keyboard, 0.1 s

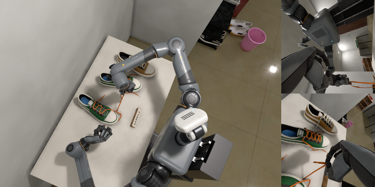R 41 1258 460, -13 93 -33, 63 33 70, 0, tips 17 39 108, 24 50 110, 6 45 63, -14 43 56. L -59 1245 247, 42 6 91, -80 50 33, 3, tips 17 -32 107, 25 -61 109, 6 -44 75, -13 -40 67. Base. Camera 1452, 10 93 34, 99 -11 0

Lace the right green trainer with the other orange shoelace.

R> d7 r21 s2 k3 q2 j2 L> d12 w17
